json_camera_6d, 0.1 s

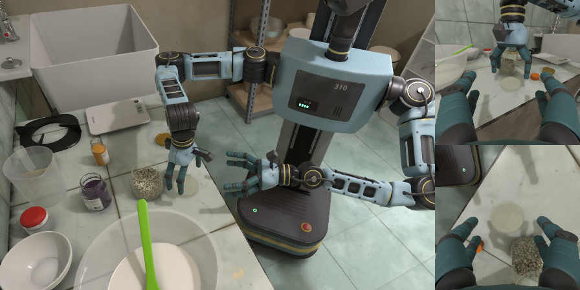R -98 87 856, -4 71 71, -40 63 -66, 95, tips 19 -55 132, 19 56 132, -19 56 132, -19 -56 132. L 36 83 820, -99 0 11, 8 -70 71, 104, tips 19 61 132, 19 -59 133, -19 -59 133, -19 59 133. Camera 731, 4 -71 -70
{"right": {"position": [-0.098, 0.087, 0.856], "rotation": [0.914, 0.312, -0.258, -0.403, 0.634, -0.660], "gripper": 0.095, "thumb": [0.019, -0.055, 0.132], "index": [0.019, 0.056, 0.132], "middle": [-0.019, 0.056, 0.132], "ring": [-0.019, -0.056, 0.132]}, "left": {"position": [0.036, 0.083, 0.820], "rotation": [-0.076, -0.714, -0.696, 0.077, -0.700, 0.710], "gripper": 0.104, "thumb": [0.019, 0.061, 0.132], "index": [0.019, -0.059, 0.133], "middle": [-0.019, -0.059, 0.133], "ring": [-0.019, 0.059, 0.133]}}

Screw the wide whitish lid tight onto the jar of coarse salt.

{"right": {"position": [-0.098, 0.090, 0.859], "rotation": [0.914, 0.312, -0.259, -0.403, 0.632, -0.662], "gripper": 0.084, "thumb": [0.019, -0.048, 0.133], "index": [0.019, 0.045, 0.134], "middle": [-0.019, 0.045, 0.134], "ring": [-0.019, -0.045, 0.134]}, "left": {"position": [0.035, 0.104, 0.841], "rotation": [-0.078, -0.714, -0.696, 0.076, -0.700, 0.710], "gripper": 0.111, "thumb": [0.019, 0.064, 0.131], "index": [0.019, -0.064, 0.131], "middle": [-0.019, -0.064, 0.131], "ring": [-0.019, 0.064, 0.131]}}
